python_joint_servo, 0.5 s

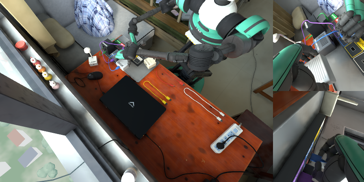R joints 0 46 2 109 103 -49 -139, 514 -240 56, 88 23 -42, -27 96 -2, 2, tips 17 35 106, 18 59 107, 7 45 63, -10 43 56, -22 42 51. L joints 109 2 -115 61 -52 40 150, 575 -138 104, 2 2 -100, -27 96 1, 69, tips 14 -10 124, 21 -93 125, 4 -94 125, -12 -95 122, -28 -89 109. Torso joints 213. Base. Camera 758 409 878, -17 -37 -91, -88 48 -3
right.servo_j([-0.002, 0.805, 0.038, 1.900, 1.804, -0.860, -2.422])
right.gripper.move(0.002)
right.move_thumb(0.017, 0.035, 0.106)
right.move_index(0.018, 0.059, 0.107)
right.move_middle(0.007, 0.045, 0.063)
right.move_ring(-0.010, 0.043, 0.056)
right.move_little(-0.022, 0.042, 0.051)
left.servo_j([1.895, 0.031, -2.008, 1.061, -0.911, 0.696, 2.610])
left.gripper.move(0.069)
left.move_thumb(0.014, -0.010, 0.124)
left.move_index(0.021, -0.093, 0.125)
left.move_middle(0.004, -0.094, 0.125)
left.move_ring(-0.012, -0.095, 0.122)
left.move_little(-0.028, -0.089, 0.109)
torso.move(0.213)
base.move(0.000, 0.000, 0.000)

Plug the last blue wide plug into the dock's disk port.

right.servo_j([-0.001, 0.798, 0.048, 1.897, 1.824, -0.873, -2.421])
right.gripper.move(0.006)
right.move_thumb(0.017, 0.032, 0.106)
right.move_index(0.018, 0.062, 0.107)
right.move_ring(-0.010, 0.044, 0.055)
right.move_little(-0.021, 0.041, 0.051)
left.servo_j([1.897, 0.032, -2.008, 1.063, -0.911, 0.695, 2.612])
left.gripper.move(0.054)
left.move_thumb(0.018, -0.069, 0.100)
left.move_index(0.020, -0.057, 0.121)
left.move_middle(0.003, -0.074, 0.122)
left.move_ring(-0.011, -0.085, 0.122)
